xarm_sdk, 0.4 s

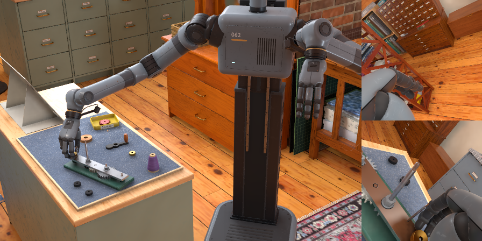R 412 -668 69, -1 -1 -100, 100 -2 -1, 27, tips 17 26 124, 26 69 125, 6 68 124, -13 40 64. L 561 216 436, 0 1 -100, -100 1 0, 96, tips 17 13 122, 29 -106 123, 6 -107 125, -18 -107 121. Base. Camera 1977 253 1094, -85 -26 -45, -27 96 -3
right.set_servo_cartesian([412.0, -668.1, 69.1, -179.5, 0.4, 89.1])
right.set_gripper_position(237)
right.move_thumb(16.8, 25.6, 123.5)
right.move_index(25.5, 69.3, 125.0)
right.move_middle(5.6, 68.5, 124.3)
right.move_ring(-13.1, 40.0, 64.1)
left.set_servo_cartesian([560.7, 215.7, 436.2, 179.9, 0.5, -90.5])
left.set_gripper_position(850)
left.move_thumb(16.9, 12.7, 121.9)
left.move_index(29.1, -106.0, 123.5)
left.move_middle(5.6, -106.9, 124.6)
left.move_ring(-18.0, -107.0, 121.0)
base.move(0.0, 0.0, 0.0)

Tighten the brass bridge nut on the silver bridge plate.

right.set_servo_cartesian([412.2, -667.8, 70.5, -180.2, 0.0, 92.5])
right.set_gripper_position(243)
right.move_thumb(16.8, 25.1, 123.5)
right.move_index(25.4, 69.0, 124.9)
right.move_middle(5.6, 68.5, 124.2)
right.move_ring(-13.2, 40.4, 65.9)
left.set_servo_cartesian([560.8, 216.1, 436.1, 179.9, 0.5, -90.4])
